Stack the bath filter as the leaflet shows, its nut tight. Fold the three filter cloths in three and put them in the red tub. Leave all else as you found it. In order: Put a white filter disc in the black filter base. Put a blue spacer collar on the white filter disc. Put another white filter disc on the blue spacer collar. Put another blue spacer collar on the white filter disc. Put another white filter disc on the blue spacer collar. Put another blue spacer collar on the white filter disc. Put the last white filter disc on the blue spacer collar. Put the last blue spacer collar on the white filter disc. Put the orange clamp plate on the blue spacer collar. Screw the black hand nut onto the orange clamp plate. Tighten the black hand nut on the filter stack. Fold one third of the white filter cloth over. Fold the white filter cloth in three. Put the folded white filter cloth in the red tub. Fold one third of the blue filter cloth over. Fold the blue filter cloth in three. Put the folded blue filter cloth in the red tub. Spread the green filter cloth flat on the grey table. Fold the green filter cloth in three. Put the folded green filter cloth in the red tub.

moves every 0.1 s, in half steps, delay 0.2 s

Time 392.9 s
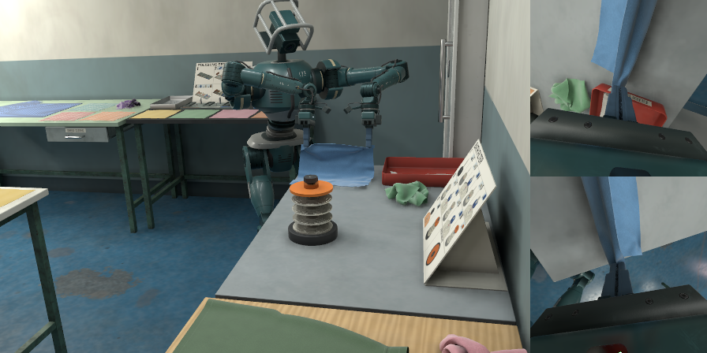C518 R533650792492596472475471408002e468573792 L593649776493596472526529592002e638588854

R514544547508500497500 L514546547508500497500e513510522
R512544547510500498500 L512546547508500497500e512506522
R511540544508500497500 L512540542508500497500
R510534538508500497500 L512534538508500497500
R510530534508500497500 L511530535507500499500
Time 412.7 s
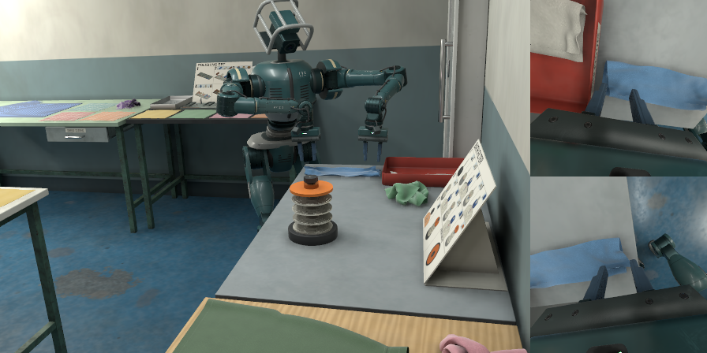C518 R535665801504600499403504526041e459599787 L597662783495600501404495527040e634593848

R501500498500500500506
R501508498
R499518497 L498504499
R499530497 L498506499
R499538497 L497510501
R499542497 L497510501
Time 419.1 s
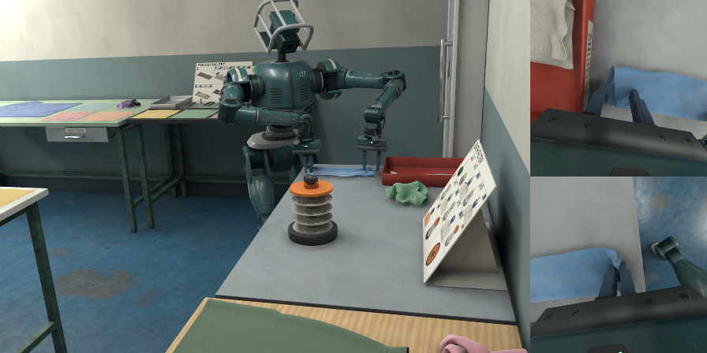C518 R535678800504600498403504526008e460606788 L596673782496600501404495527040e632597845

L500512500
L500508500
L500506500
hold
hold
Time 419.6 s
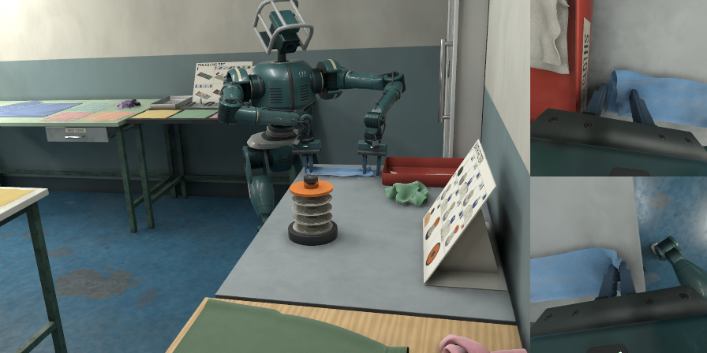C518 R535678800504600498403505526008e460607788 L596676782495600501404495527040e632599845

L497506501500500500497
L496506503500500500493
L495506502
L496506503501500498494
L495506502
L496506503500500500496
L495506502502500501500
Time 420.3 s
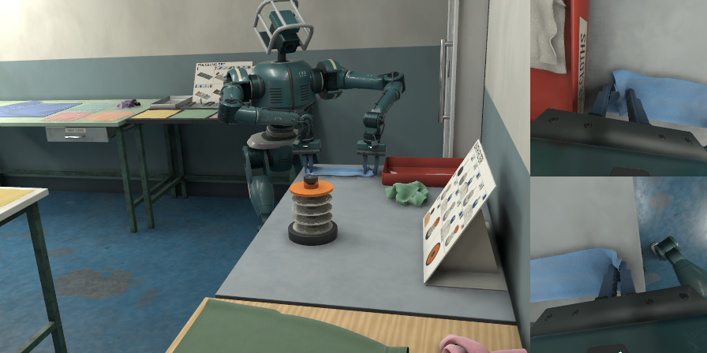C518 R535678800504600498403505526008e460607788 L595676782496600500404496527027e631599844

L496506503502500501495
L495506502
L496508503501500498495
L494506504
L496508503501500498496
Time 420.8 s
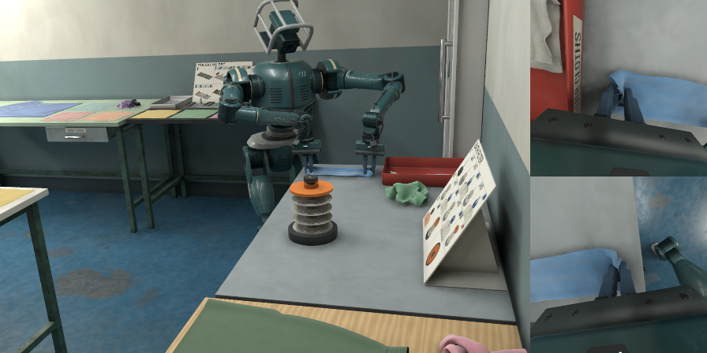C518 R535678800504600498403505526008e460607788 L594676782495600501404495527018e631599844

L495508502
L494508504500500500496
L494508504
L494508504
L494508504
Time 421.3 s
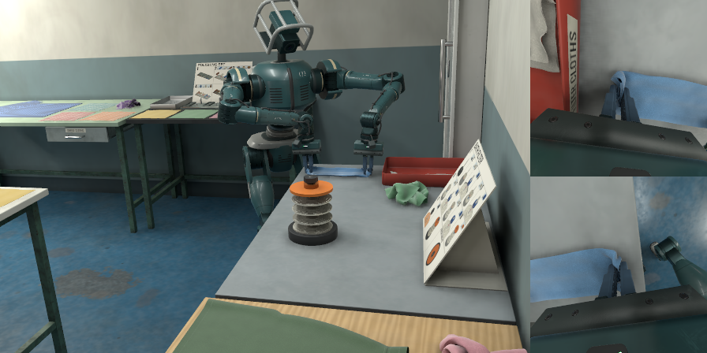C518 R535678800504600498403505526008e460607788 L592676783496600500404496527009e631599844

L496508503502500501497
hold
L499508502502500501497
hold
hold
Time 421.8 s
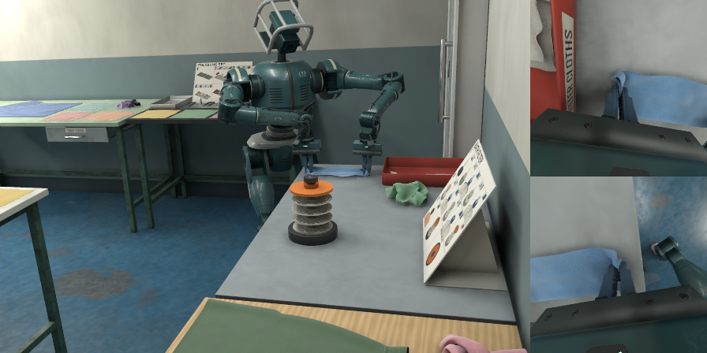C518 R535678800504600498403505526008e460607788 L592676783496600500404496527004e631599844

hold
R497502501 L499502502501500498500
R497496501 L500496500501500498504
R498486499500500500497 L500486500500500496500
R501474498e501480498 L501474498498500495500
R503464499498500499500 L501464498498500495500
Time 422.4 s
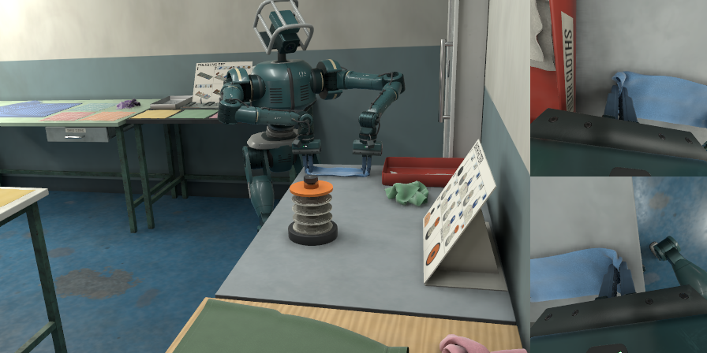C518 R535677800504600499403504526007e460606788 L591675783496600501404496527004e631598844

R507460499 L504460497498500495500
R507458499499500497500 L508458497500500496500
R510456498 L511456496500500496500e499470502
R514458498499500497500 L514458498
R521460497498500495500 L518458496500500496500
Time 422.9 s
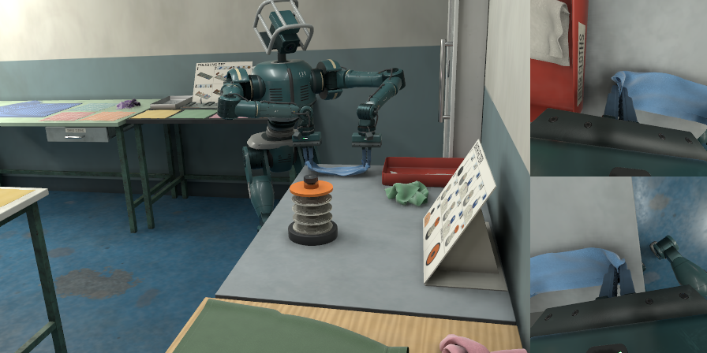C518 R536668799505600498403505526007e460601787 L592666783501600499404501527004e631594844

R527462496498500495500 L527462496498498495500
R535466493497500492500 L535466493499498493500
R544472493496500489500 L544472493499498493500
R551478492495500488500e530486502 L552478490500498491500
R559484489495500488500 L559484489499498488500
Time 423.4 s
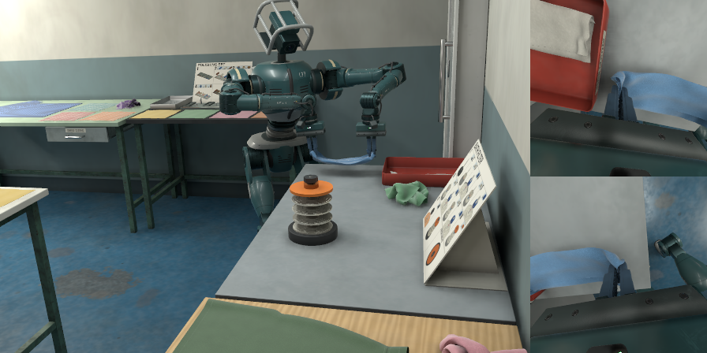C518 R543657798511599496404511525007e464597787 L599655781505600499404505526004e633588847

R564490490496500487500 L564492490497498487500
R566496489495500484500 L568496490497498487500
R569498488493500483500 L571498489497498487500e505492507
R571498489493500483500 L572498487498498486500
R571500489493502483500 L572498487498498486500
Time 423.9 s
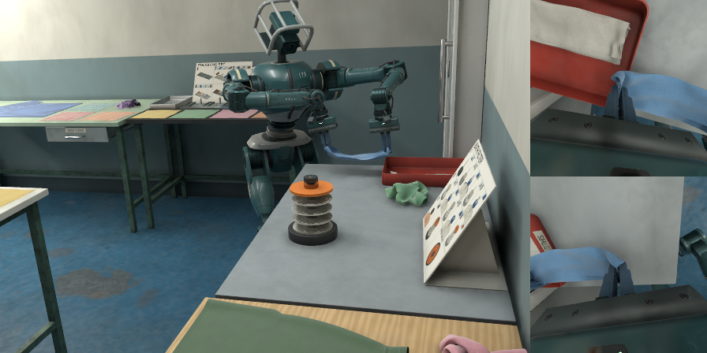C518 R559654795522597491406524524007e474597788 L615652779515599498404515524004e634587849

R573500488495502484500 L571502489498498486500
R573500488495500484500 L572500487497498487500
R573500488493500483500 L573500488497498487500
R571502489493500483500 L573502488498498486500
R569502488493500483500 L569504488498498486500
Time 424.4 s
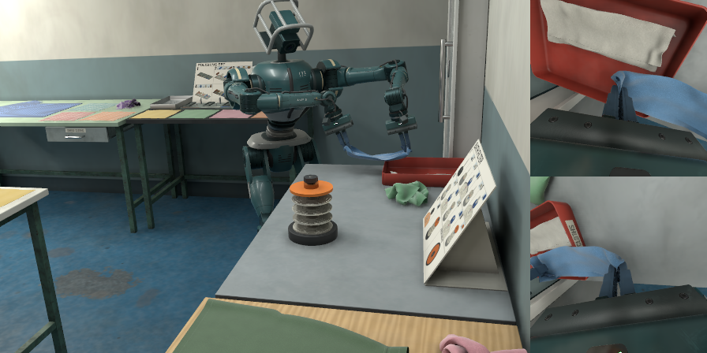C518 R578654792536592486411538523007e485600791 L634652775526596497406526522004e635587850

R569504488495500484500e539510515 L566506489496498487500e498502495
R566506489495500484500e538510517 L566510489496498487500e496504494
R564508489495500484500e537514519 L566514489497498487500e494512490
R562514489494500486500 L562524489499498488500e492516489
R559518489494500486500 L559530489497498487500
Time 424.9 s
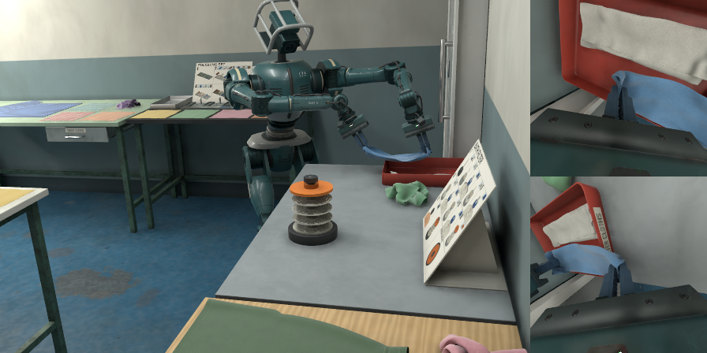C518 R596655789549585481417552520007e495603795 L652653772537593495409537520004e634589848

R556520490494500486500 L556534490496498489500
R552520490496500487500 L554534491498500490500
R547520492496500489500 L548534493498500490500
R541518494496502491500 L541532494497498492500
R531514496496502494500 L530524495498498495500
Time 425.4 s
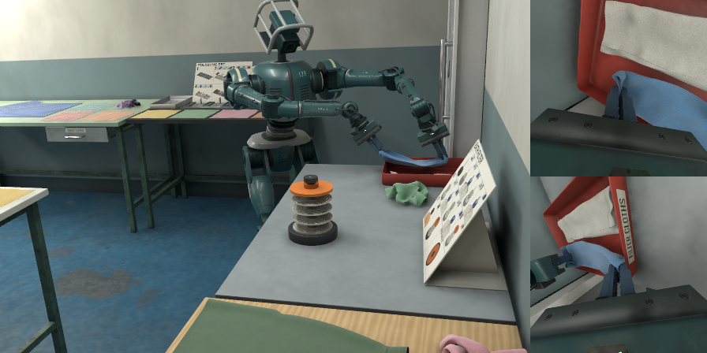C518 R611659786559578477424562517007e505609802 L667661769545589494413545518004e631596844

R520508496498500495500 L520514496500500496500
R508504497 L510506498
R503502499
hold
hold
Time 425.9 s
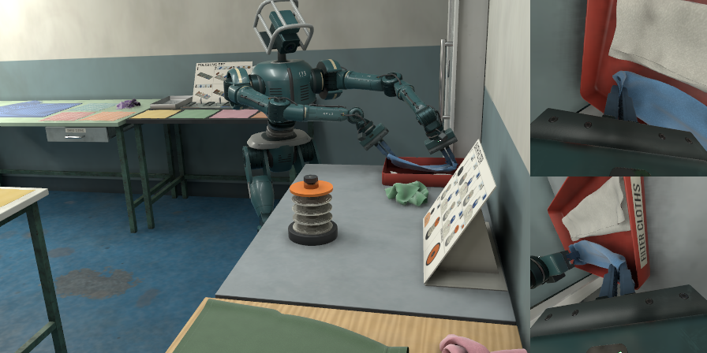C518 R617662785562575476427566516007e509611805 L673666768549587494414549517004e630599842

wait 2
R500500500500500500519 L500502500
L500506500
L498508499
L497510501
R497496501 L497512501
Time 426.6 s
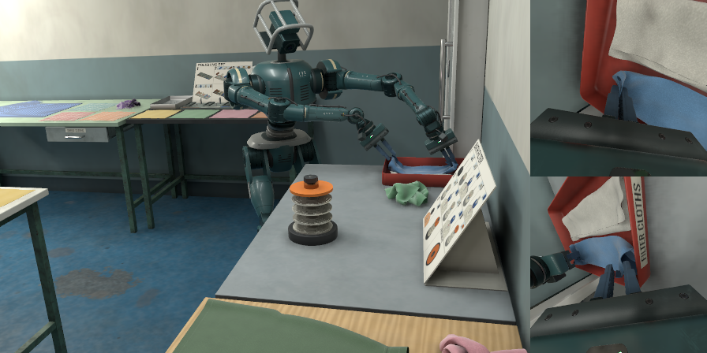C518 R617662785562575476427566516022e509612805 L673666768549587494414549517004e630599842

R495490502 L499512502
R489482504 L499508502
R487476504 L499506502
R484470505e484478483
R481468506501500503504
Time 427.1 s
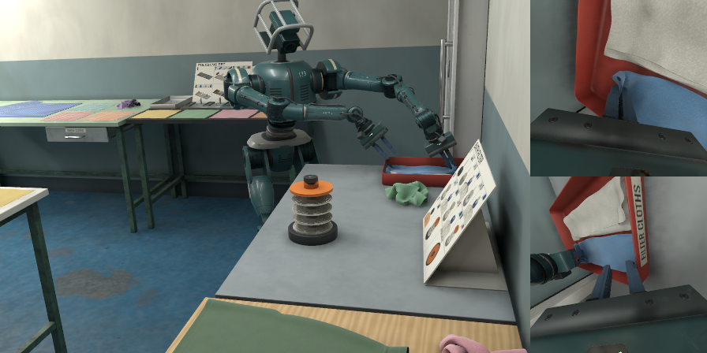C518 R616660786562575476427566516026e506610803 L672669769549587494414549517004e630601842

R472472506503500508500 L503500499
R466474505504500513500 L505502498
R458476503506500519500 L511504496
R452478502508500524500 L515506496499500497500
R449478503509500527500 L518506496
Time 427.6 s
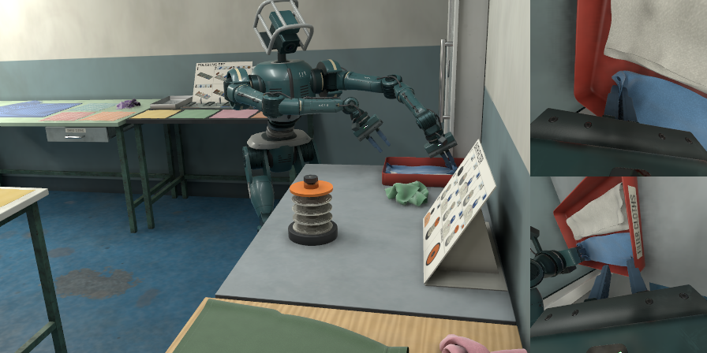C518 R609652787557579477423561518030e502604799 L673670769549587494414549517004e629602842

R453482505508500524500 L516506495499500497500
R463486502506500519500e497476496 L513504496
R475492501504500513500 L510502498
L505500498
R497498501
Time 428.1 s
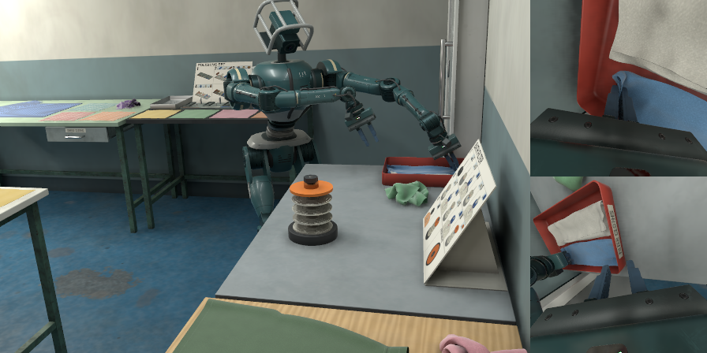C518 R597647788540590482412543522030e500597797 L677671767550587494415550517004e627604840

hold
hold
R492502498501500503503 L504498500500500500512
R483502494 L508496497500500500520
R468502488502500505500 L511494496
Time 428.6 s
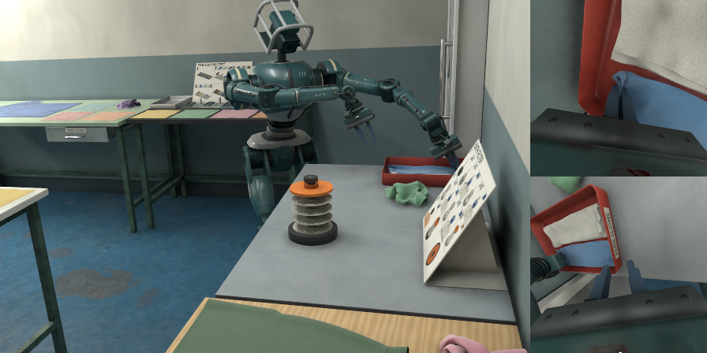C518 R596647788538591483412541522031e500597797 L677671767550586494415550517004e626605839

R456502485504500509500 L511494496
R448502483505500512500 L510490498
R444502483505500512500 L507488499
R442502482505500512500e465492485 L504488497
R442502482505500512500e462490486 L503490499
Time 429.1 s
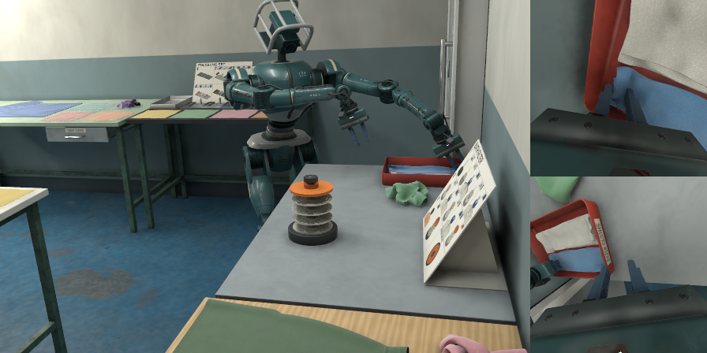C518 R586648784532594486409534523033e492597794 L680669767550587494415550517024e625605838

R443502480504500513500 L499486497
R442502482505500512500 L501482498
R443502480505500512500 L500476496
R443500480505500512500 L498474495500500500506
R442500482504500513500 L490472493497502501500
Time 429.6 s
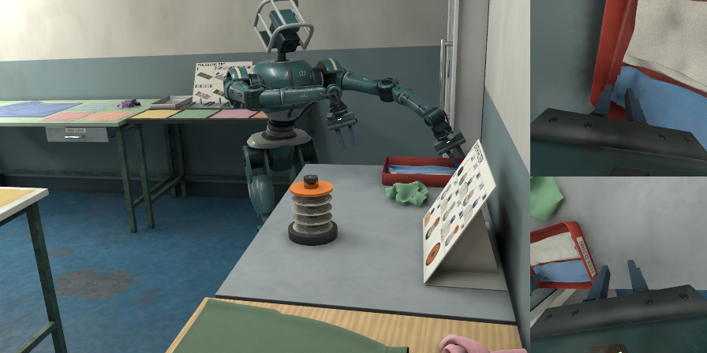C518 R571648780522597490406524525033e483596790 L680665766550587494415550517024e624603837

R442500482504500513500 L480470495
R442502482507500513500e470490496 L470468494495504502500
R443502480505500512500 L460468491494506504500
R441502479505500512500 L452468489492506507500e520462523
R444500483505500512500 L445470485491506509500
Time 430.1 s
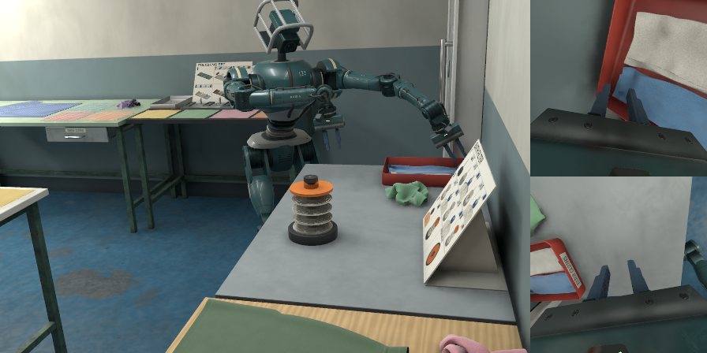C518 R556648775511599495404512526033e474594788 L675658764549587490415550517030e629597842

R444500483505500512500 L433474482489508512503
R452502485504500511500 L424478477487510516500
R463502488503500508500 L419478475487510518500
R475500492504500506500 L414480475486508520500
R488500496 L419480475487508518500e502486505
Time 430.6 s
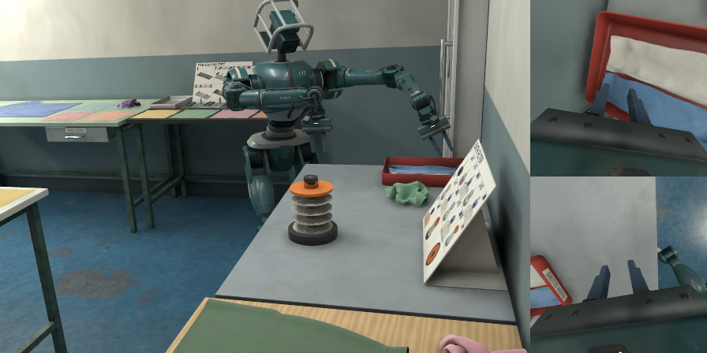C518 R542649770501600499403502526033e467594788 L659651760539590478412543519033e633590846

R496500498 L427482476487508516500
L444486483489506512500
L462492490494504508500
L482496495497502505500
hold
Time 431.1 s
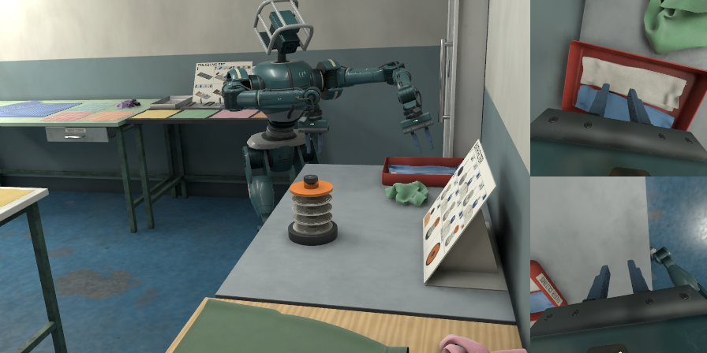C518 R540649770500600500403500526033e467594788 L640646755525591467408533521033e633588847

hold
hold
hold
L496500494499506497503
L493500487500512496500
L484502478498520495500
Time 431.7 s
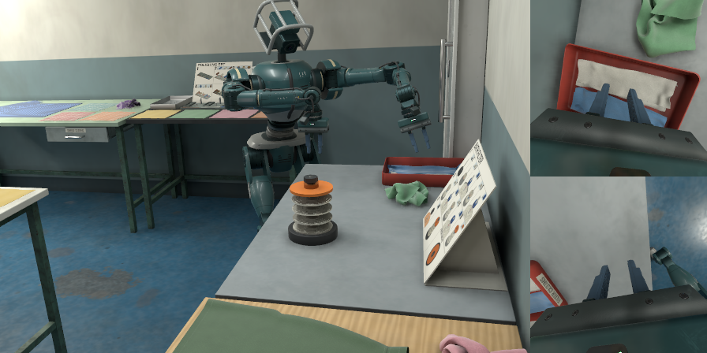C518 R540649770500600500403500526033e467594788 L639646754523591466408531521033e633588847

L479502471499526493500
L474504467498530490500
L472504463498534490500
L472502463498536490500
L472502461498536490500
